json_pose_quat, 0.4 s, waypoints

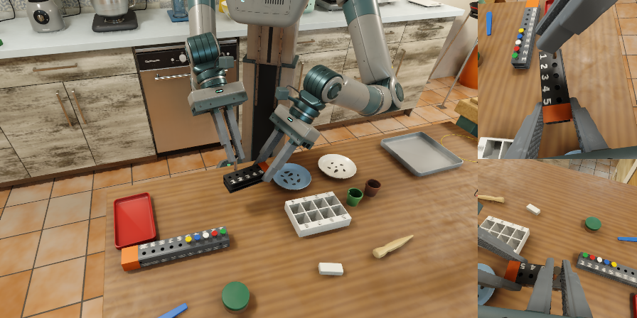R 674 80 172, 49 46 -74, 69 -72 0, 12. L 626 138 98, 40 -41 -82, -72 -69 0, 40. Camera 1183 239 608, -74 -22 -64, -29 96 1
{"right": {"position": [0.674, 0.080, 0.172], "rotation": [0.133, -0.865, -0.348, -0.334], "gripper": 0.012}, "left": {"position": [0.626, 0.138, 0.098], "rotation": [0.116, 0.877, -0.374, 0.278], "gripper": 0.040}}

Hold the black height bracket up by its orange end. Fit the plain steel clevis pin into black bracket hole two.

{"right": {"position": [0.672, 0.083, 0.170], "rotation": [0.133, -0.868, -0.342, -0.335], "gripper": 0.000}, "left": {"position": [0.626, 0.138, 0.099], "rotation": [0.117, 0.876, -0.374, 0.281], "gripper": 0.029}}
